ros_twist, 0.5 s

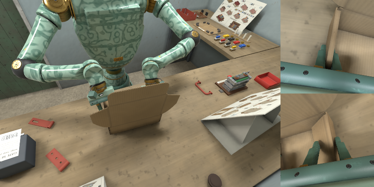R 499 -159 64, 54 10 -83, -10 -98 -18, 40. L 519 70 28, 56 -6 -82, -10 -99 1, 9. Base. Camera 880 -206 624, -59 31 -74, 40 91 6

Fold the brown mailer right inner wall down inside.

right_twist: {linear: {x: -0.002, y: -0.006, z: -0.052}, angular: {x: -0.34, y: -0.09, z: -0.02}}
right_gripper: {position: 0.026}
left_twist: {linear: {x: 0.000, y: 0.000, z: 0.000}, angular: {x: 0.00, y: 0.00, z: 0.00}}
left_gripper: {position: 0.007}
cmd_vel: {linear: {x: 0.000, y: 0.000}, angular: {z: 0.000}}
